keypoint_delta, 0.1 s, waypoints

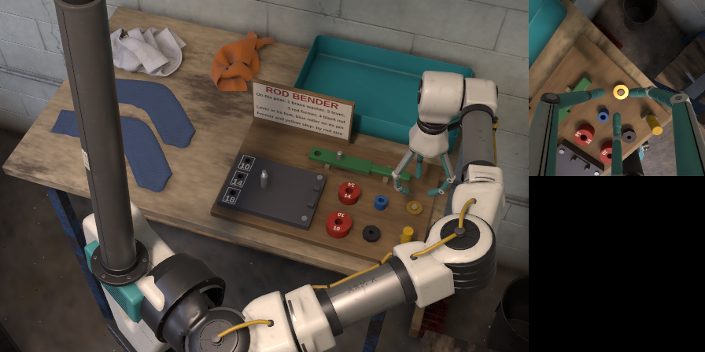R 322 1228 896, 3 100 0, -11 0 -99, 47, tips 0 -30 199, 25 15 199, -26 15 199. Camera 1330, -1 80 60, 100 1 0

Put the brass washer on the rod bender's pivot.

R503511500493500505492500496t500499500i502501500m498501500
